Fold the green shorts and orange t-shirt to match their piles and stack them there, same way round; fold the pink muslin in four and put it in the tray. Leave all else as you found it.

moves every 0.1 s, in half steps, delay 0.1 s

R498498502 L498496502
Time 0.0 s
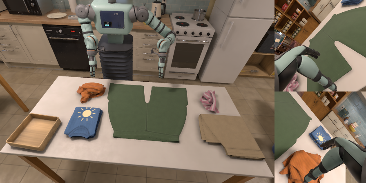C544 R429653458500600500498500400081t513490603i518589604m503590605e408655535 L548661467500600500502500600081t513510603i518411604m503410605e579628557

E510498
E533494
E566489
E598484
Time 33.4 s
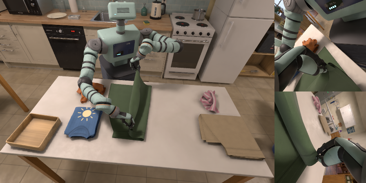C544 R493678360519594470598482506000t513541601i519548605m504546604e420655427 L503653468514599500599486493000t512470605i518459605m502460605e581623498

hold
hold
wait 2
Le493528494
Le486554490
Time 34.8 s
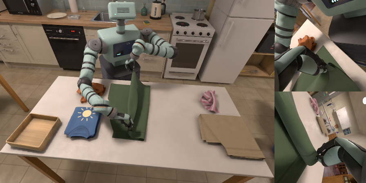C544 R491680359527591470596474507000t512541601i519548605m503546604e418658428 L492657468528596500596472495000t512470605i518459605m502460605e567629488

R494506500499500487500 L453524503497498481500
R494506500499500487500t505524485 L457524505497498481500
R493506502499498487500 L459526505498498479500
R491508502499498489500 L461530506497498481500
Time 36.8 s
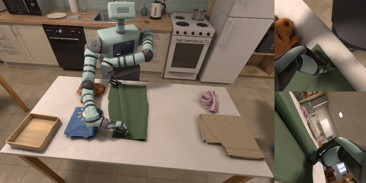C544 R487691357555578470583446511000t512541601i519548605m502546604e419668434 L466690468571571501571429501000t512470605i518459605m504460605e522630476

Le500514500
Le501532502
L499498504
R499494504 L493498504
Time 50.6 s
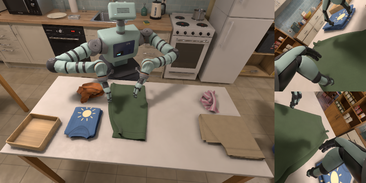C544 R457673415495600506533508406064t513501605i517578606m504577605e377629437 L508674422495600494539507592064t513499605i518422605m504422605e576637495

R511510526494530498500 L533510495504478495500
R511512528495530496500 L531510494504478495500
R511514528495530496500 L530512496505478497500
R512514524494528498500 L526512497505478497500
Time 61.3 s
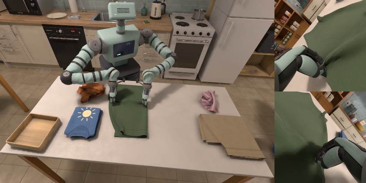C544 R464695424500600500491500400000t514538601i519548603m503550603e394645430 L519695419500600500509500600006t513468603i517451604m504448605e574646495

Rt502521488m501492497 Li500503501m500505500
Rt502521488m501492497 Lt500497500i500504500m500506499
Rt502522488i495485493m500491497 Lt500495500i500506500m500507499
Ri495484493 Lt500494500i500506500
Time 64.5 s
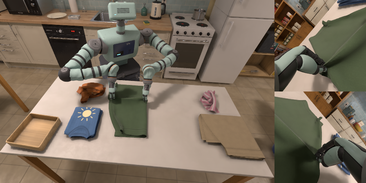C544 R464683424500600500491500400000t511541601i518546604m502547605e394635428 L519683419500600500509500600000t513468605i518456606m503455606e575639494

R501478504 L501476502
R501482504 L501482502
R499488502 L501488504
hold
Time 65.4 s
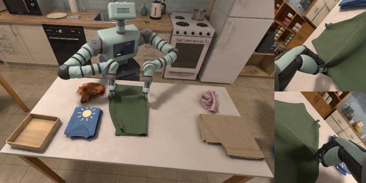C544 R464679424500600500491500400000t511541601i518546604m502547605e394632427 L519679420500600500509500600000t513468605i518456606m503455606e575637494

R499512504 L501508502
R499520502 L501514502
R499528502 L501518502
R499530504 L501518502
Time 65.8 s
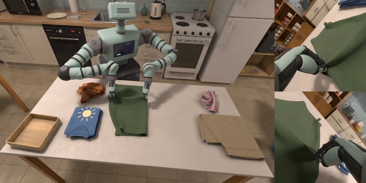C544 R464684424500600500491500400000t511541601i518546604m502547605e394636428 L519683419500600500509500600000t513468606i518456606m503455606e575639495

R497528503e495536509 L501518502
R497524503e496530507 L501514502
R499516504e499518504 L501510502
R499508504
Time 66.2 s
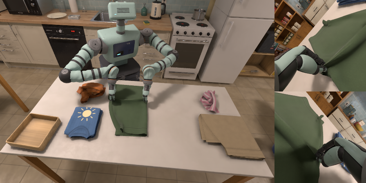C544 R463690424500600500491500400000t511541601i518546604m502547605e393641429 L519687419500600500509500600000t513468606i518456606m503455606e575641495

Li497526486
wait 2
Rt505519489i499484492m502492496
Rt503500499i499499499m501503500
Rt502477504i500516501m501516501
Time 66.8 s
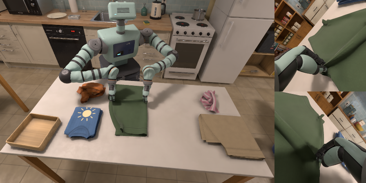C544 R463690424500600500491500400000t511541601i517546604m503548605e393642429 L519687419500600500509500600000t513468606i518456606m503455606e575641495

Rt502469504i501521501m501516501
Rt502469502i501522500m501517500
R501496502t500483500i500512500
Rt500494500i500504500m500505500
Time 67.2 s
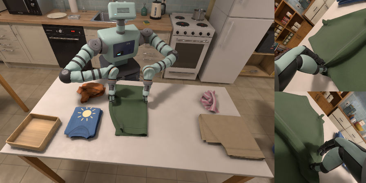C544 R463690424500600500491500400045t513511604i518569605m504567605e393642429 L519687419500600500509500600000t513468606i518456606m503455606e575641495

hold
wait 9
R501494502
hold
hold
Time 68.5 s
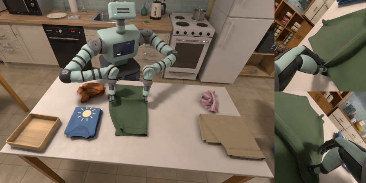C544 R463690424500600500491500400046t513510605i518569605m503569606e393641429 L519687419500600500509500600000t513468606i518456606m503455606e575641495

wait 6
R498490501
R496484501
R492482500
R488480499
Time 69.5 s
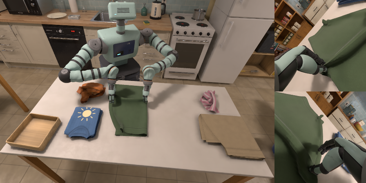C544 R463688424500600500491500400046t513510605i518569605m503569606e392639429 L519687419500600500509500600000t513468606i518456606m503455606e575641495

R484484499500498500500
R480490498500496500500
R478496498500494500500
R476498497500490500500
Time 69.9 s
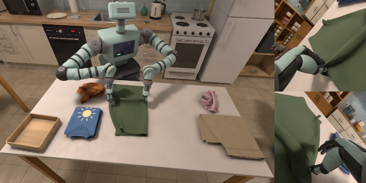C544 R459686423500600500493500400046t513510605i518569605m503569606e386637432 L519687419500600500509500600000t513468606i518456606m503455606e575641495

R476500497500490500500
R478502498500492500500
R482502499500494500500
R487502503499496502500
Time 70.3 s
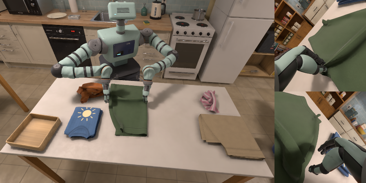C544 R453687422500600500500500400046t513510605i518569605m503569606e379635436 L519687419500600500509500600000t513468606i518456606m503455606e575641495

R493500502
hold
R501496502
hold
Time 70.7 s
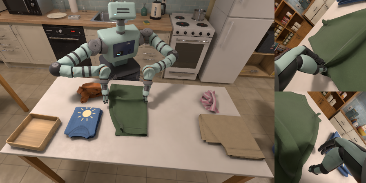C544 R452687422499600500501500400046t513510605i518569605m503569606e378634437 L519687419500600500509500600000t513468606i518456606m503455606e575641495

hold
R505498505500498500500
R509502507
R510506509500498500500
R512510510498496499500
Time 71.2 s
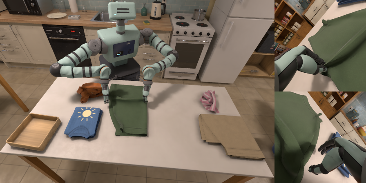C544 R453688423500600500503500400046t513510605i518569605m503569606e379636436 L519687419500600500509500600000t513468606i518456606m503455606e575641495

R512514510
R510516507500498500500
R509516505
R507516504500498500500
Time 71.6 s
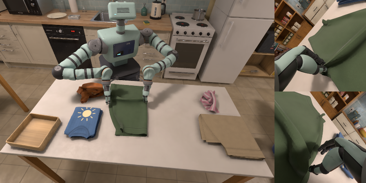C544 R456692424500600500505500400046t513510605i518569605m503569606e381640436 L519687419500600500509500600000t513468606i518456606m503455606e575641495

R503512503
R501508502
hold
hold
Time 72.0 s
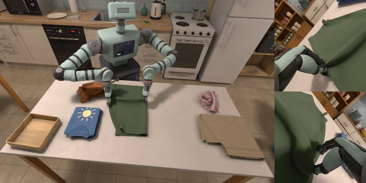C544 R456695424500600500505500400046t513510605i518569605m503569606e381642436 L519687419500600500509500600000t513468606i518456606m503455606e575641495

Rt500503500i500498500m500498500
R501500502t500509499i500495499m500497499
Rt501518497i500489499m500494499
Rt502523495i500486498m500492498
Rt501519496i500488498m500492499
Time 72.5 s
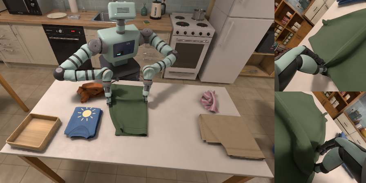C544 R456695424500600500505500400025t514524603i518560605m503563604e381642436 L519687419500600500509500600000t513468606i518456606m503455606e575641495

Rt500509499
Rt500501501i500497500m500497500
Rt500495502i500501501m500500501
Rt499490502i500504501m500502501
Rt499487502i500506501m500504501
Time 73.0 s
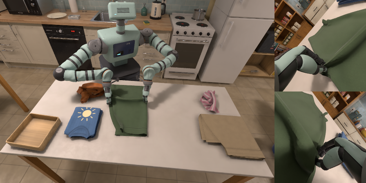C544 R456695424500600500505500400014t514530603i518555604m504558604e381642436 L519687419500600500509500600000t513468606i518456606m503455606e575641495

Rt499489502i500507501
Rt500491501i500506501
Rt500493501i500505501
Rt500494500
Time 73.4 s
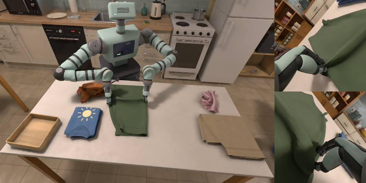C544 R456695424500600500505500400030t513518604i518561605m503562605e381642436 L519687419500600500509500600000t513468606i518456606m503455606e575641495

Rt500499500i500499500m500498500
Rt500508499i500496500
Rt501518496i500490498m500496499
Rt502527492i500485496m500493498
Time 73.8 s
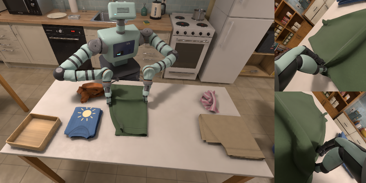C544 R456695424500600500505500400028t513519604i518560605m504560605e381642436 L519687419500600500509500600000t513468606i518456606m503455606e575641495

Rt503528489i499482494m500491497
Rt502517493i499488496m500492498
Rt501509497
Rt501508497i500491498
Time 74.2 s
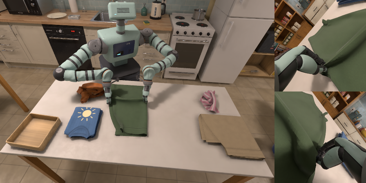C544 R456695424500600500505500400000t514539599i517550603m504551602e381642436 L519687419500600500509500600000t513468606i518456606m503455606e575641495

Rt502510496i500489497m500497500
hold
Rt502513494i500487495m500496500
Rt503519490i500482493m500494499
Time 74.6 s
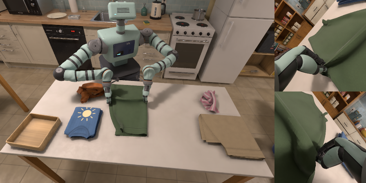C544 R456695424500600500505500400000t514539600i517550604m504547602e381642436 L519687419500600500509500600000t513468606i518456606m503455606e575641495

Rt503520489i499481492m500495498
Rt503520489m500495498
Rt502512493i495490495m501496498
Rt502507497i497495498m501496499
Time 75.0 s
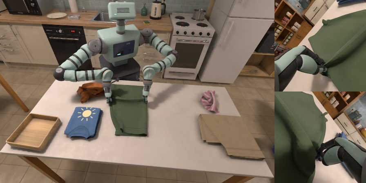C544 R456695424500600500505500400000t514554593i519536599m504542601e381642436 L519687419500600500509500600000t513468606i518456606m503455606e575641495

Rt498479511i499511506m500505504
Rt498482511i499508506m499503504
Rt499484510i499505504m499501503
Ri499500502m500499502
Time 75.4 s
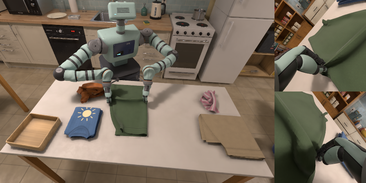C544 R456695424500600500505500400000t512551597i519542604m503542604e381642436 L519687419500600500509500600000t513468606i518456606m503455606e575641495

Rt501488507i499498500m500498501
Rt501490506i499496499m500497501
Rt501494503i499495498m500499499
R501496502t503505497i498487494m501495497
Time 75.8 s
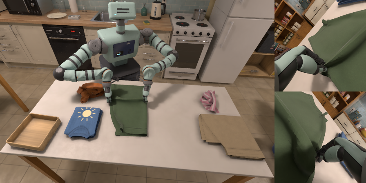C544 R456695424500600500505500400000t511551600i518542605m503540605e381642436 L519687419500600500509500600000t513468606i518456606m503455606e575641495

Rt505519489i496478488m502489494
Rt505520488i496476487m502488494
hold
Rt506519487i497480488
Rt506520487i496478487m501492496
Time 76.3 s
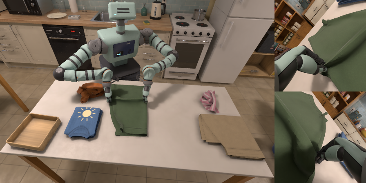C544 R456695424500600500505500400000t511553599i518539604m504535603e381642436 L519687419500600500509500600000t513468606i518456606m503455606e575641495

R499498502
Rt506519487
hold
R501496502m501493495
hold
hold
Rm501493496
hold
hold
hold
hold
hold
hold
Ri496479487
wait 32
R497490503500496500500
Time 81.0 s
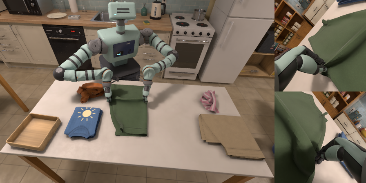C544 R456695424500600500505500400000t511553599i518537603m504534603e381642436 L519687419500600500509500600000t513468606i518456606m503455606e575641495

R493482504500492500500t506519488i496481489m501494496
R490478506500488500500t504504497i498493496m500504500
R500478508500484500500t502478506i501515503m498525505e478542525
R498480506500484500500t501456506i499532502m498536504e478620554
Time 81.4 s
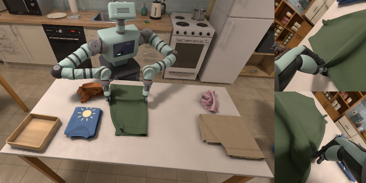C544 R455691424500600500514500401000t513552599i522541605m504538603e377643439 L519687419500600500509500600000t513468606i518456606m503455606e575641495

R491484502500482500500i497533501m498536504e485636568
R491486502498478499500t501469502i498524499m501521499e496614565
R497488503498476499500t500482499i498511498m502510498e504582551
R499488502498476501500e501544534
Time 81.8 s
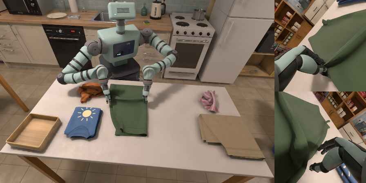C544 R454688424501600501530500405050t513510605i519572606m503573606e375666452 L519687419500600500509500600000t513468606i518456606m503455606e575641495

R501490502498476501500t500494499e495514517
R501490504500474500500e490500512
R501490502500474500500
R501490502500474500500
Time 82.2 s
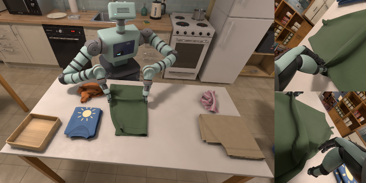C544 R454687424500600500548500412058t513504604i518574605m504575605e372667455 L519687419500600500509500600000t513468606i518456606m503455606e575641495

R501490502500476500500
R503490503500476500500
R503492503500474500500
R503492503500474500500
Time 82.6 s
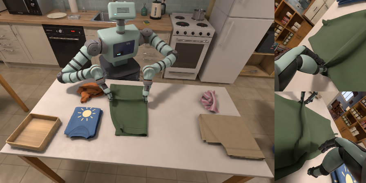C544 R454685424500600500564500423058t513504604i518574605m504575605e370666457 L519687419500600500509500600000t513468606i518456606m503455606e575641495

R503492503500474500500
R505494504500474500500
R506494502498476499500e504508501
R506494502500476500500
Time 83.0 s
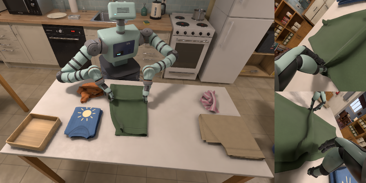C544 R455685424500600500578500437058t513504604i518574605m504575605e370666457 L519687419500600500509500600000t513468606i518456606m503455606e575641495

R507494504500474500500
R508494502500474500500
R508496502500478500500
R508496502500482500500
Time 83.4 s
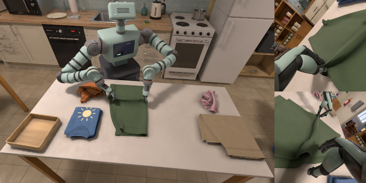C544 R457684424500600500588500453058t513504604i518574605m504575605e370665456 L519687419500600500509500600000t513468606i518456606m503455606e575641495

R505496504501486498500
R503496503500490500500
R501498502500494500500
hold
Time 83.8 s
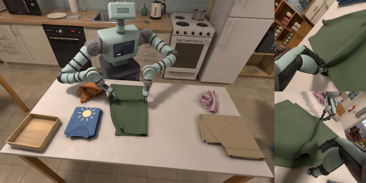C544 R457684424500600500592500461058t513504604i518574605m504575605e371665456 L519687419500600500509500600000t513468606i518456606m503455606e575641495

hold
R504498501t500503500i500499500m500499500
R508500500500498500500t500506500i500495500m500495500
R513502499t500506500e516514494
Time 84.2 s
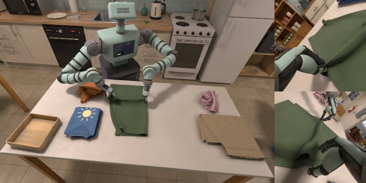C544 R458685424500600500592500461054t513506604i518573605m504574605e371666455 L519687419500600500509500600000t513468606i518456606m503455606e575641495

R515504498500496500500t500506500i500495500m500495500
R515508498t500501500i500499500m499500500
R515510498498496499500t500509500i500494500m500497500
R515510500498496499500t500501500i500498500m500498500
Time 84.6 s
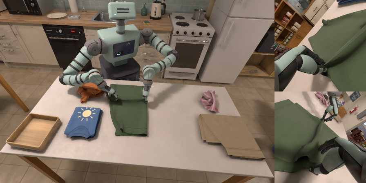C544 R461687423500600500593500464045t513511604i518568605m503570605e375669454 L519687419500600500509500600000t513468606i518456606m503455606e575641495

R513510499500496500500t500508500i500495500m500497500
R508510500500496500500t500498500i500501500
R506512500500496500500i500501500
R504514501
